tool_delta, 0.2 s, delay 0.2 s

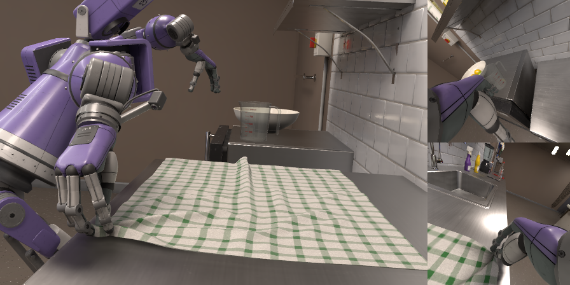R -141 215 640, 19 98 -10, -27 -5 -96, 0, tips 14 46 121, 27 50 124, 3 55 125, -12 50 121. L -28 72 1691, 0 100 0, -75 0 -66, 96, tips 15 12 123, 21 -106 124, 4 -106 125, -13 -107 122. Camera 1144, 1 15 99, 100 -6 0

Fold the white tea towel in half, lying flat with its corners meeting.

R504511490478493492500t503514494i493493497m502492497r500499500 L500501499500500500500
